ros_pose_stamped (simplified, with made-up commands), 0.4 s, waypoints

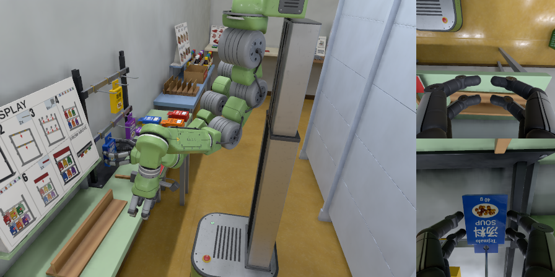R 563 180 117, 100 0 -1, 0 100 -1, 77, tips 19 -47 146, 18 46 147, -18 46 147, -18 -47 147. L 322 482 112, 17 0 -99, 0 100 0, 15, tips 18 15 130, 18 -15 131, -18 -15 131, -18 16 131. Base. Camera 75 1075 698, 9 -88 -47, -99 -14 6
right_pose: {position: {x: 0.5627, y: 0.1802, z: 0.1171}, orientation: {x: -0.003, y: 0.710, z: -0.003, w: 0.705}}
right_gripper: {position: 0.0772}
right_thumb: {thumb_x: 0.0186, thumb_y: -0.0468, thumb_z: 0.1464}
right_index: {index_x: 0.0184, index_y: 0.0464, index_z: 0.1466}
right_middle: {middle_x: -0.0184, middle_y: 0.0462, middle_z: 0.1466}
right_ring: {ring_x: -0.0184, ring_y: -0.0467, ring_z: 0.1469}
left_pose: {position: {x: 0.3219, y: 0.4824, z: 0.1116}, orientation: {x: 0.001, y: 0.996, z: 0.000, w: 0.085}}
left_gripper: {position: 0.0146}
left_thumb: {thumb_x: 0.0184, thumb_y: 0.0153, thumb_z: 0.1301}
left_index: {index_x: 0.0184, index_y: -0.0154, index_z: 0.1306}
left_middle: {middle_x: -0.0184, middle_y: -0.0150, middle_z: 0.1309}
left_ring: {ring_x: -0.0184, ring_y: 0.0159, ring_z: 0.1311}
base: {forward: 0.0000, left: 0.0000, turn_left: 0.000}

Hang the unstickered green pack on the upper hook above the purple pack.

right_pose: {position: {x: 0.5497, y: 0.1804, z: 0.1174}, orientation: {x: -0.003, y: 0.709, z: -0.003, w: 0.705}}
right_gripper: {position: 0.0808}
right_thumb: {thumb_x: 0.0186, thumb_y: -0.0484, thumb_z: 0.1464}
right_index: {index_x: 0.0184, index_y: 0.0491, index_z: 0.1465}
right_middle: {middle_x: -0.0184, middle_y: 0.0491, middle_z: 0.1465}
right_ring: {ring_x: -0.0184, ring_y: -0.0483, ring_z: 0.1469}
left_pose: {position: {x: 0.3218, y: 0.4825, z: 0.1116}, orientation: {x: 0.001, y: 0.996, z: 0.000, w: 0.086}}
left_gripper: {position: 0.0142}
left_thumb: {thumb_x: 0.0184, thumb_y: 0.0152, thumb_z: 0.1301}
left_index: {index_x: 0.0184, index_y: -0.0155, index_z: 0.1305}
left_middle: {middle_x: -0.0184, middle_y: -0.0151, middle_z: 0.1309}
left_ring: {ring_x: -0.0184, ring_y: 0.0155, ring_z: 0.1310}
base: {forward: 0.0000, left: -0.0001, turn_left: 0.000}
